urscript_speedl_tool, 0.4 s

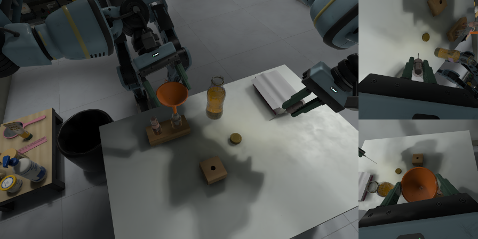R -48 381 349, 40 71 -58, -82 0 -57, 86. L 271 427 316, -50 86 6, -73 -46 51, 23. Base. Camera 565, -6 82 57, 100 8 0

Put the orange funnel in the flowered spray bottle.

speedl(in_tool([-0.004, 0.003, 0.008, 0.00, 0.00, 0.00]), a=5) # right
rq_move(58) # right
speedl(in_tool([0.000, 0.000, 0.000, 0.00, 0.00, 0.00]), a=5) # left
rq_move(225) # left
set_base([0.000, 0.000, 0.000])
